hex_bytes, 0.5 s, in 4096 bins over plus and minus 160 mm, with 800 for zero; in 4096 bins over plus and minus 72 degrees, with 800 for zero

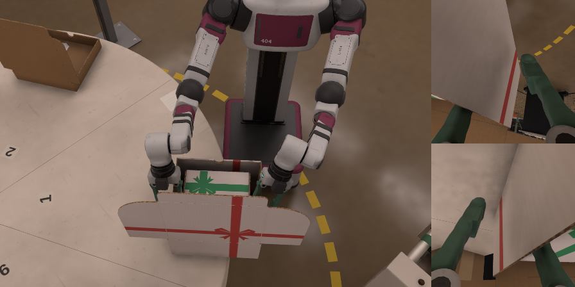R -149 1183 532, 9 92 -39, 99 -12 -6, 44. L 127 1184 521, -33 85 -42, 94 34 -6, 44. Camera 1272, -1 85 53, 100 1 0

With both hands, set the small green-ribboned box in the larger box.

76F8196EA8AC73B7AEA9E7B97FB6F68008008008F2
